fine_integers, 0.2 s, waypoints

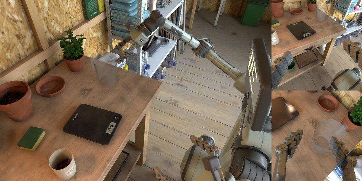R 717 -41 199, 57 48 -67, 68 -73 5, 70. L 301 335 247, 75 -51 -42, -42 -86 28, 116. Camera 269 625 749, 33 -63 -70, -88 -47 1
71728,-4141,19858,-24613,-10030,-11245,6952,30078,33547,24661,22885,-3174,13300,11600

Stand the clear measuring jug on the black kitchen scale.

72510,-3271,18158,-24593,-10033,-11253,4156,30085,33544,24658,22885,-3173,13299,11600
